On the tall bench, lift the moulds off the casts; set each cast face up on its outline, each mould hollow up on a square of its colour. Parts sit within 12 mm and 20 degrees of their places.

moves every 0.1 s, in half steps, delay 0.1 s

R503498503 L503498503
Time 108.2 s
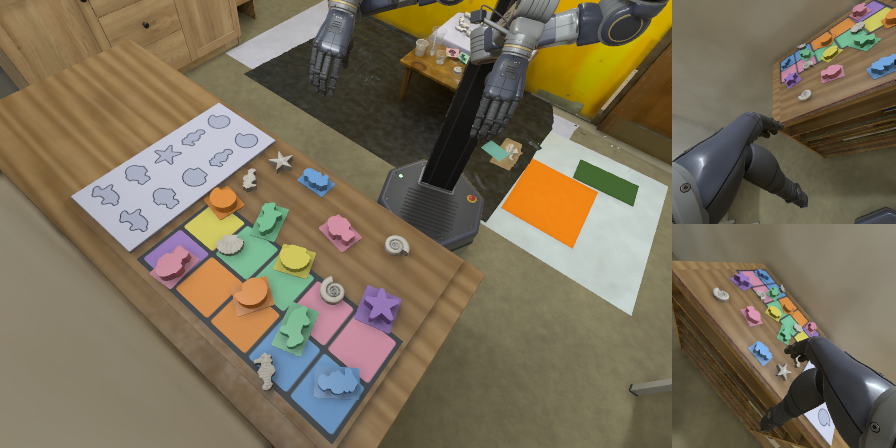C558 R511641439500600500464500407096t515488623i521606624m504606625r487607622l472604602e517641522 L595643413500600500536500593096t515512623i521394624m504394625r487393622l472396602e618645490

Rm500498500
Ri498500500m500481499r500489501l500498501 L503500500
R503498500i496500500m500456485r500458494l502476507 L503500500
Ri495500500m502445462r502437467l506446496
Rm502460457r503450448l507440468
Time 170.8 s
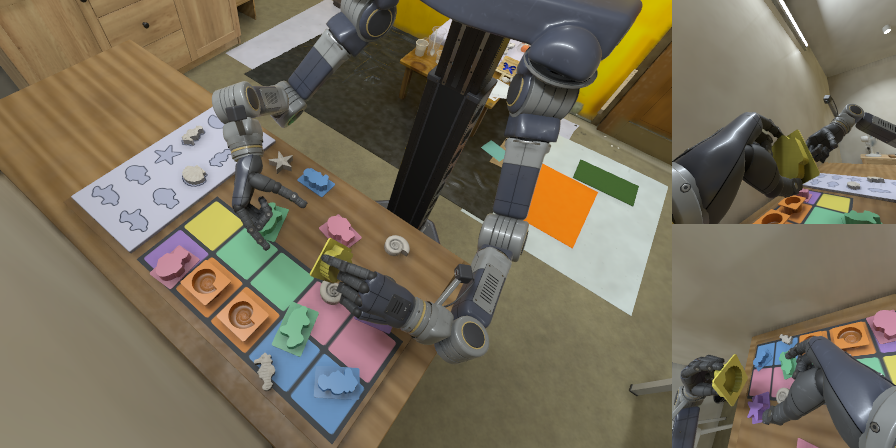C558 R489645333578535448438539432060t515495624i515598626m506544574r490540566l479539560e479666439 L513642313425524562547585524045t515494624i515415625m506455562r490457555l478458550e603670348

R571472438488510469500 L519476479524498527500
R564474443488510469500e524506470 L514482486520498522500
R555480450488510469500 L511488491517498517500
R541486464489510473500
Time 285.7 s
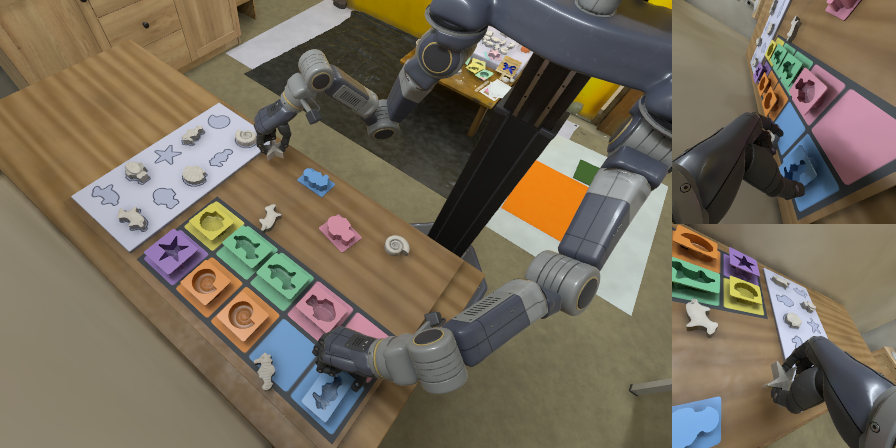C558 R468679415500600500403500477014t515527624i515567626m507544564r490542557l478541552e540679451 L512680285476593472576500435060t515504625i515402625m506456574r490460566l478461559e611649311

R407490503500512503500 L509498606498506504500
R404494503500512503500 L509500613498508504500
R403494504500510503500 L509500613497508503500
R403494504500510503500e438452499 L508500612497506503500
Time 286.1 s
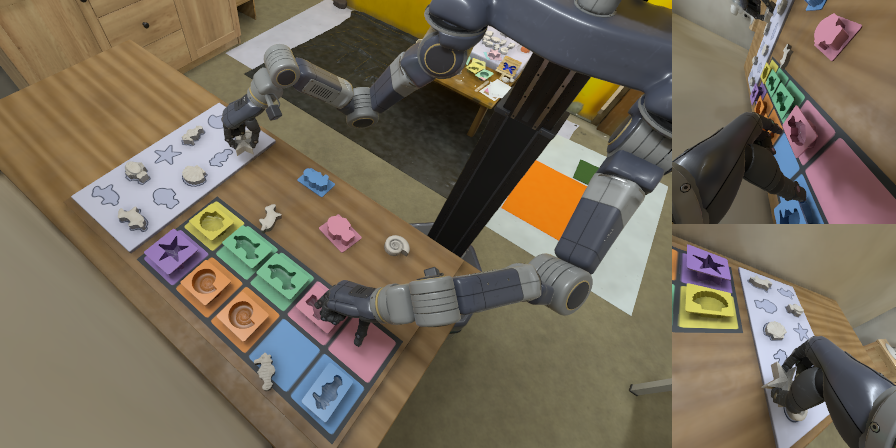C558 R447677416501600500401501485014t515526624i515566625m507544564r490543557l478541552e525670452 L514680308472591471573500431063t515506625i515400625m506456574r490460566l478461559e616659317

R404496503501510502500 L508502612498506504500
R403496504501512502500 L510500611498506504500
R403494504500512503500 L510500611497508503500e498518523
R403494504500510503500 L510500611497508503500e495514522
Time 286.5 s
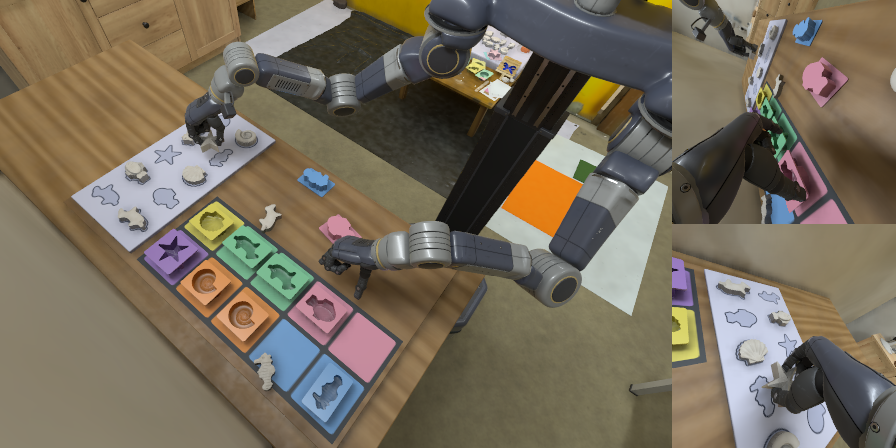C558 R425676416501600500400501494014t515526624i515566625m507544564r490543557l478541552e512659449 L515680332469590470570500428063t515506625i515400625m506456574r490460566l478461559e616665323

R404496503500510503500 L508500609498506504500e490514526
R414502502500510503500 L509500601498506504500
R426512503501510502500 L508500586497506503500
R444524504501510502500 L506500565497506503500
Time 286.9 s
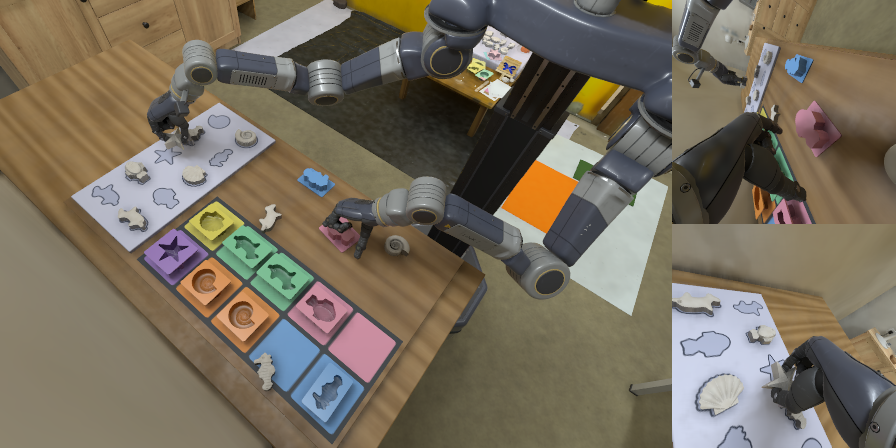C558 R405676417501600499400501501014t515526624i515566625m507544564r490543557l478541552e501645441 L516681355465589470566500425063t515506625i515400625m506456574r490460566l478461559e614668328

R464532503501508502500 L507500543
R484540503 L506500523
R497540503 L503500507500502500500
R504534502
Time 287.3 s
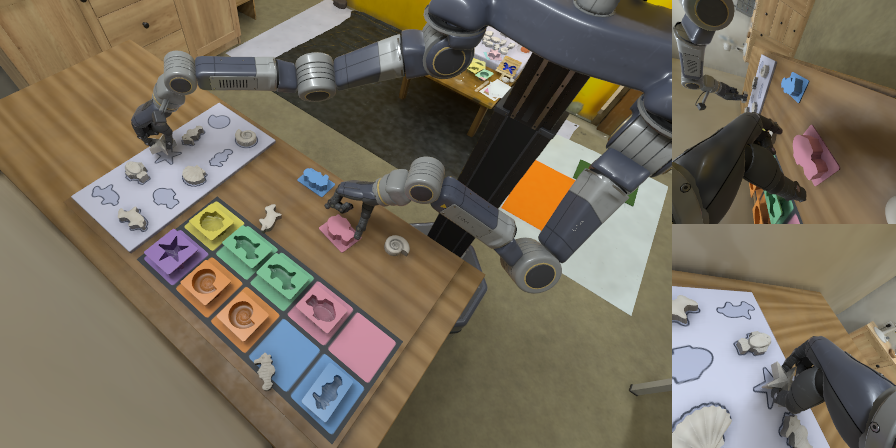C558 R397684417501600500400501506014t515526624i515566625m507544564r490543557l478541552e499641437 L516681363464588469564500424063t515506625i515400625m506456574r490460566l478461559e613668330

R506524501500500503500t501508498
R504518502
R504508502
hold
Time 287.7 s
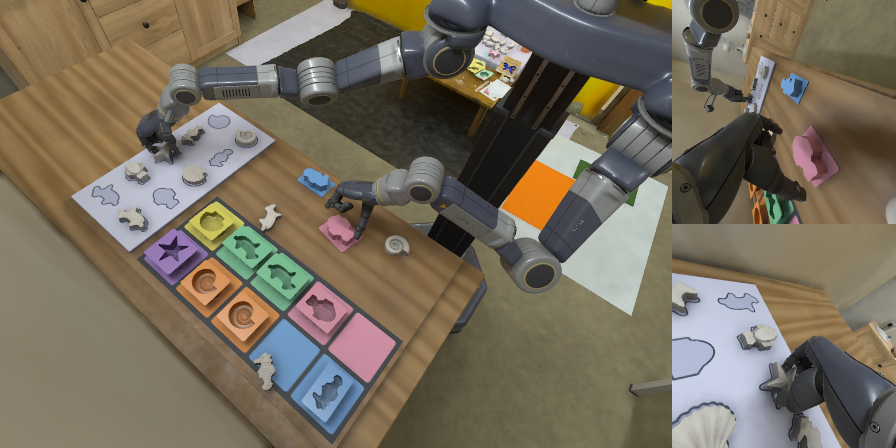C558 R397689417500600500400500506014t515527624i515566625m507544564r490543557l478541552e500643437 L516681363463588470564500423063t515506625i515400625m506456574r490460566l478461559e613668330

hold
R504498502
hold
L503498500
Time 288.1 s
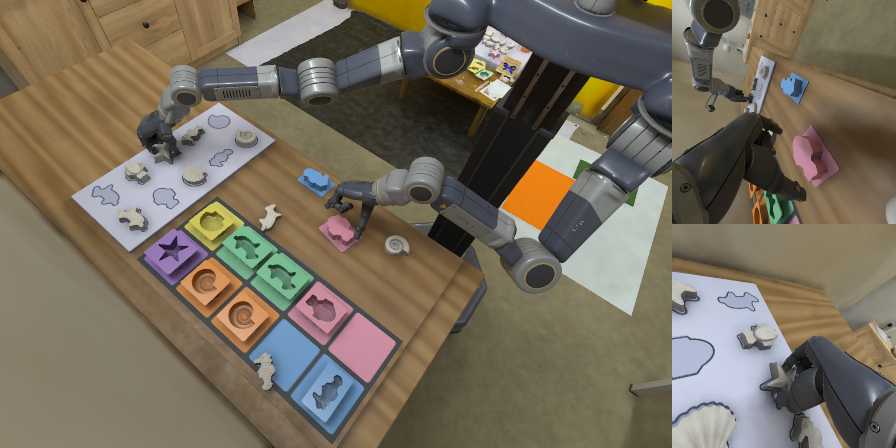C558 R398690417500600500400500506014t515527624i515566625m507544564r490543557l478541552e500644437 L516681363463588470564500423063t515506625i515400625m506456574r490460566l478461559e613668330

hold
hold
R504496499
hold
hold
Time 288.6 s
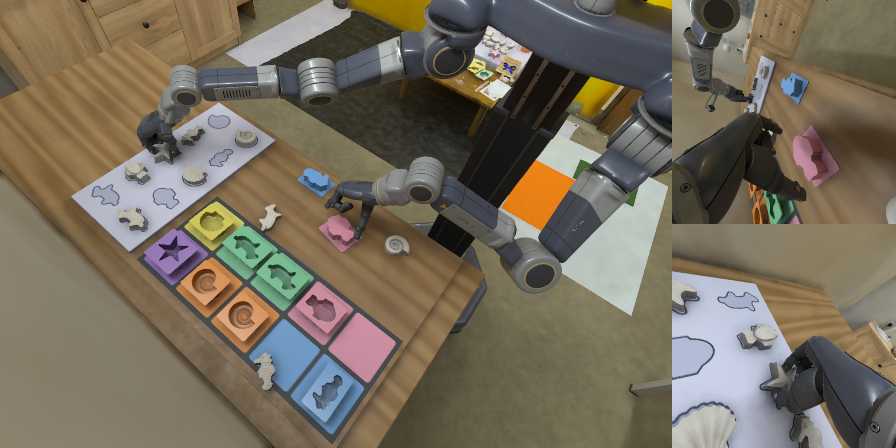C558 R398690417500600500400500506014t515527624i515566625m507544564r490543557l478541552e500644437 L516681363463588470564500423063t515506625i515400625m506456574r490460566l478461559e613668330

R506498501t501506499i500494499
R506500501t500502500i500498500
Rt500499500i500501500
Rt500498500i501502500
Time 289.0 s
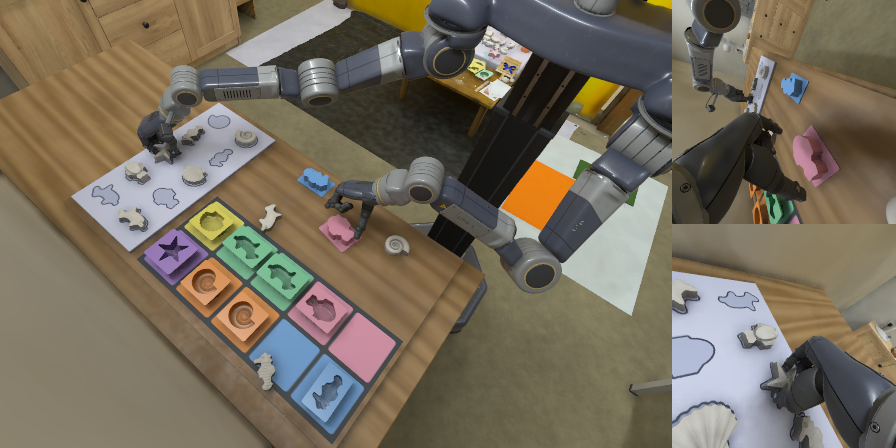C558 R398690417500600500400500506015t516526624i515567626m507544564r490543557l478541552e500644437 L516681363463588470564500423063t515506625i515400625m506456574r490460566l478461559e613668330

Rt500497500i501503500
R503498500t500496500i500504500
Rt500493500i500507500m500499505r500500503l500500502
Rm500500506r500498506l500500503
